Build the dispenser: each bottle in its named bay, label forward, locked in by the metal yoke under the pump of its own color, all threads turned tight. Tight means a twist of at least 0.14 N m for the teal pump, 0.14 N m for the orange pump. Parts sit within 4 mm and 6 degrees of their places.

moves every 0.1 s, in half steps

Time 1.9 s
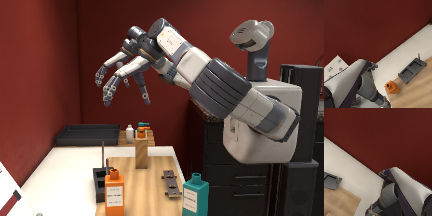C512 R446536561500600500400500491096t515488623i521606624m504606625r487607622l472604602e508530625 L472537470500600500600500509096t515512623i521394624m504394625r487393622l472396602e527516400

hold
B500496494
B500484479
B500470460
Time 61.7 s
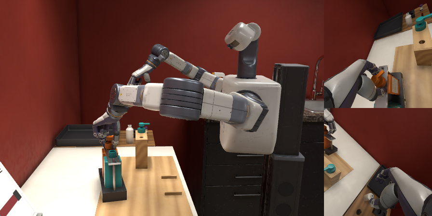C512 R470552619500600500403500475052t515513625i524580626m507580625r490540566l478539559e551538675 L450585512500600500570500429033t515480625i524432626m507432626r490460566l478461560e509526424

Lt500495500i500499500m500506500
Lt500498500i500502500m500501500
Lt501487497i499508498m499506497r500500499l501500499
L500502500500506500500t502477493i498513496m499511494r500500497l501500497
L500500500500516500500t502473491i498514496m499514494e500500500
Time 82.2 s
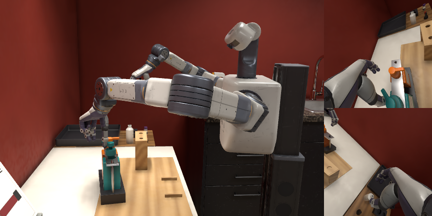C512 R470553618500600500403500475052t515513625i524580626m507580625r490540566l478539559e551538675 L442577500501600499570499428074t511500624i524411625m506410625r490460566l478461560e514524421

L539500553500492502500t501491501
L561498520500492502500t503494501
L566500484500492500500t504497501
L547502453500492500500t504500500
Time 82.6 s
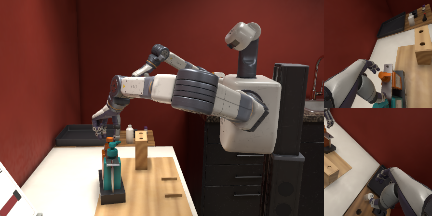C512 R470552619500600500403500475052t515513625i524580626m507580625r490540566l478539559e551538675 L453577503500600499573499432066t513491624i524410625m506410625r490460566l478461560e516521420

L520502435500492500500t504502500
L488504432500492498500t503503500
L458504445500492498500t501504500e510506492
L437502472500492500500t499505500
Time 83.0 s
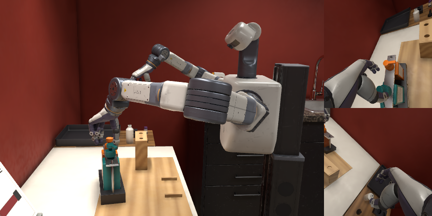C512 R470552618500600500403500475052t515513625i524580626m507580625r490540566l478539559e551538675 L450577491501600499577499436070t520495625i524410625m506410625r490460566l478461560e523525414

L430502506500492500500t497504500
L441502538500492502500t495499500
L466502561500492500500t495495500
L502500568500492502500t499492500
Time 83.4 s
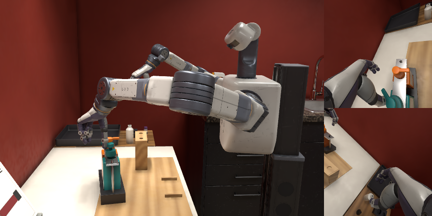C512 R470552618500600500403500475052t515513625i524580626m507580625r490540566l478539559e551538675 L441578498501600499580499440075t512500624i524410625m506410625r490460566l478461560e515522421

L538500559500492502500t502493501e490476518
L561500528500492502500t503495501e516482496
L566500492500492500500
L551502459500492500500t503499500
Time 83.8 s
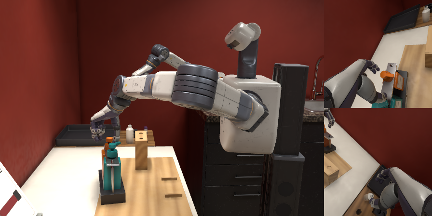C512 R470552619500600500403500475052t515513625i524580626m507580625r490540566l478539559e551538675 L451578502500600499583500445067t514492625i524410625m506410625r490460566l478461560e517519421

L526502437500492500500t503501500
L494502432500492500500t502503500
L462502441500492500500
L441502468500492498500t498504500e486496510
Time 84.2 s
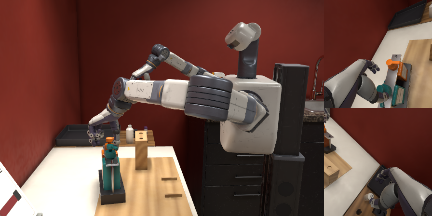C512 R470552619500600500403500475052t515513625i524580626m507580625r490540566l478539559e551538675 L449578490500600499586500449070t519496625i524410625m506410625r490460566l478461560e523524414

L432502500500492498500t497503500e461480533
L439502532500494500500t495499500
L460502557500494502500t495494500
L492502566500492502500t499491500
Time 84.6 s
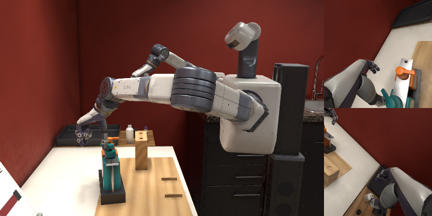C512 R470552618500600500403500475052t515513625i524580626m507580625r490540566l478539559e551538675 L440579494501600499588499453076t511502624i524410625m506410625r490460566l478461560e516520421

L522500561500492502500t503492501
L539500541500494500500t503494500
L541500519500496500500t504497501
L534502503500496500500e512494494
